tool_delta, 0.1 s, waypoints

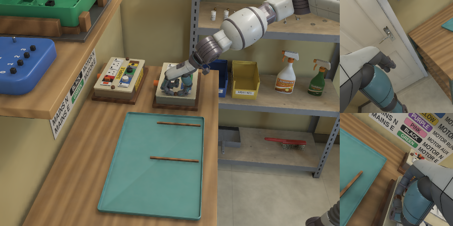R 27 887 1221, -5 100 2, -99 -5 12, 4, tips 24 40 132, 27 72 135, 8 56 80. L 149 663 209, 0 100 0, 99 0 -12, 119, tips 21 14 152, 30 -130 154, 6 -130 154. Base. Camera 953, 0 63 78, 100 -1 0

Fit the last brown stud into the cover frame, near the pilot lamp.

R500499509501501500496t501506499i501493497m500500500 L501499500
